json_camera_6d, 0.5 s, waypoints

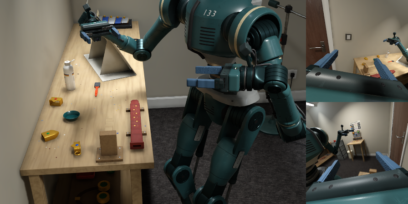R -190 -247 1516, 44 48 -76, -90 22 -38, 110. L 118 -71 1079, -96 -5 29, 29 -35 89, 110. Base. Camera 890, -2 -88 -48
{"right": {"position": [-0.190, -0.247, 1.516], "rotation": [0.021, -0.849, -0.527, -0.899, 0.215, -0.382], "gripper": 0.110}, "left": {"position": [0.118, -0.071, 1.079], "rotation": [-0.052, -0.936, -0.347, 0.290, -0.347, 0.892], "gripper": 0.110}, "base": [0.000, 0.000, 0.000]}

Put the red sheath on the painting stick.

{"right": {"position": [-0.189, -0.248, 1.516], "rotation": [0.022, -0.850, -0.526, -0.899, 0.214, -0.383], "gripper": 0.110}, "left": {"position": [0.119, -0.072, 1.080], "rotation": [-0.051, -0.937, -0.346, 0.289, -0.345, 0.893], "gripper": 0.110}, "base": [0.042, 0.015, 0.007]}
